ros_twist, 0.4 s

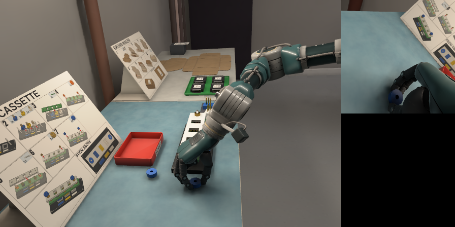R 595 23 867, 0 0 -100, 96 27 0, 21, tips 15 27 124, 25 62 126, 6 64 125, -10 42 56, -22 42 51. Base. Camera 542 588 1325, 16 -90 -42, -99 -13 -9

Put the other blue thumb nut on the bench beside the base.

twist: {linear: {x: -0.001, y: 0.000, z: 0.001}, angular: {x: 0.00, y: 0.00, z: 0.00}}
gripper: {position: 0.024}
thumb: {thumb_x: -0.007, thumb_y: -0.049, thumb_z: 0.013}
index: {index_x: 0.004, index_y: 0.029, index_z: 0.008}
middle: {middle_x: 0.001, middle_y: 0.025, middle_z: 0.009}
ring: {ring_x: 0.000, ring_y: 0.000, ring_z: 0.000}
little: {little_x: 0.000, little_y: 0.000, little_z: 0.000}
cmd_vel: {linear: {x: 0.000, y: 0.000}, angular: {z: 0.000}}
